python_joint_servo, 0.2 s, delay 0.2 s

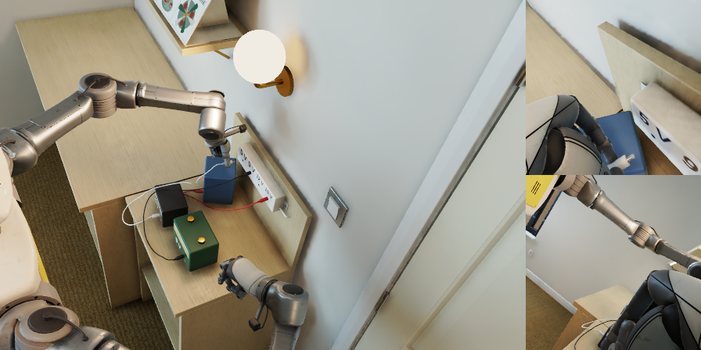R joints 76 71 -102 98 -5 55 68, 521 -162 1015, -17 46 -87, -14 86 49, 0, tips 22 48 87, 19 51 134, 6 47 80, -11 43 71. L joints 76 49 -69 69 -114 81 -66, 765 232 981, 14 -37 -92, -32 -90 31, 0, tips 18 -42 122, 19 -62 123, 7 -48 68, -11 -47 60. Torso joints 751. Base. Camera 124 -706 2153, 45 52 -73, 83 -54 13
right.servo_j([1.321, 1.234, -1.789, 1.711, -0.093, 0.963, 1.191])
right.gripper.move(0.000)
right.move_thumb(0.022, 0.048, 0.087)
right.move_index(0.019, 0.051, 0.134)
right.move_middle(0.006, 0.047, 0.080)
right.move_ring(-0.011, 0.043, 0.071)
left.servo_j([1.320, 0.855, -1.199, 1.199, -1.997, 1.422, -1.153])
left.gripper.move(0.000)
left.move_thumb(0.018, -0.042, 0.122)
left.move_index(0.019, -0.062, 0.123)
left.move_middle(0.007, -0.048, 0.068)
left.move_ring(-0.011, -0.047, 0.060)
torso.move(0.751)
base.move(0.000, 0.000, 0.000)

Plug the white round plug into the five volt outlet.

right.servo_j([1.320, 1.235, -1.789, 1.712, -0.093, 0.963, 1.191])
right.move_index(0.018, 0.051, 0.135)
left.servo_j([1.355, 0.731, -1.193, 0.929, -1.930, 1.522, -1.160])
left.move_thumb(0.020, -0.064, 0.112)
left.move_index(0.024, -0.041, 0.110)
